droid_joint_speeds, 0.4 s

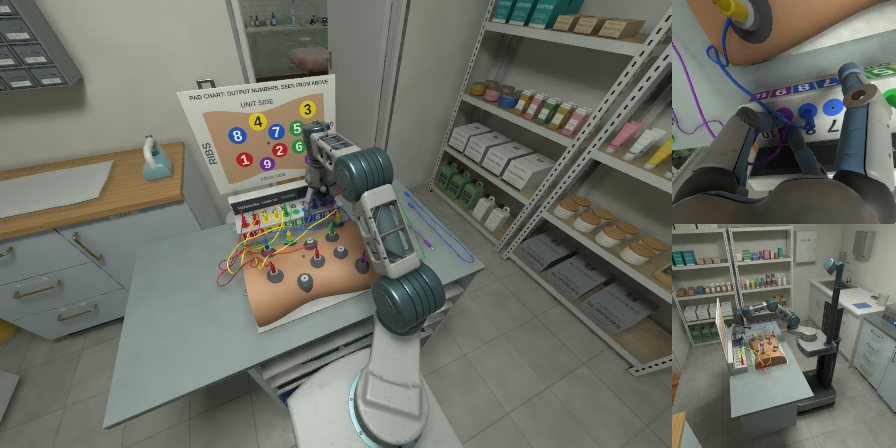R joints 37 -43 40 65 17 69 -42, 694 -94 986, 9 -9 -99, 85 53 3, 6, tips 0 -11 157, 97 0 156, 0 13 158, -96 0 156. Torso joints 593. Base. Camera 15 132 1567, 65 -27 -71, -38 -93 0

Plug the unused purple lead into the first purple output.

[0.02, -0.01, 0.01, 0.02, -0.03, -0.03, 0.02, 1.00, 0.000, 0.006, -0.004, 0.000, 0.000, 0.000, 0.000, -0.006, -0.005, 0.000, 0.000, 0.000, 0.000, 0.000, 0.000, 0.000]
